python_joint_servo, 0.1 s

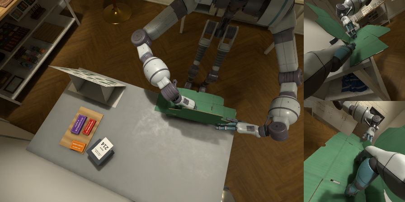R joints 81 42 -65 98 92 -65 -46, 679 -73 872, 1 3 -100, -1 100 3, 111, tips 21 -8 153, 30 123 155, 6 123 155. L joints 50 41 -19 89 91 -78 -64, 699 268 825, 6 -23 -97, -20 95 -24, 34, tips 72 -128 92, 36 -177 120, 6 -187 130. Torso joints 466. Base. Camera 1076 -119 1893, -34 -18 -93, -36 93 -5
right.servo_j([1.409, 0.735, -1.131, 1.706, 1.612, -1.138, -0.808])
right.gripper.move(0.111)
right.move_thumb(0.021, -0.008, 0.153)
right.move_index(0.030, 0.123, 0.155)
right.move_middle(0.006, 0.123, 0.155)
left.servo_j([0.873, 0.710, -0.337, 1.552, 1.581, -1.355, -1.122])
left.gripper.move(0.034)
left.move_thumb(0.072, -0.128, 0.092)
left.move_index(0.036, -0.177, 0.120)
left.move_middle(0.006, -0.187, 0.130)
torso.move(0.466)
base.move(0.000, 0.000, 0.000)

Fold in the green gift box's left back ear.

right.servo_j([1.404, 0.731, -1.138, 1.696, 1.607, -1.137, -0.811])
right.gripper.move(0.108)
right.move_thumb(0.021, -0.005, 0.154)
right.move_middle(0.005, 0.123, 0.155)
left.servo_j([0.821, 0.730, -0.323, 1.645, 1.585, -1.339, -1.076])
left.move_index(0.037, -0.178, 0.118)
left.move_middle(0.006, -0.190, 0.125)
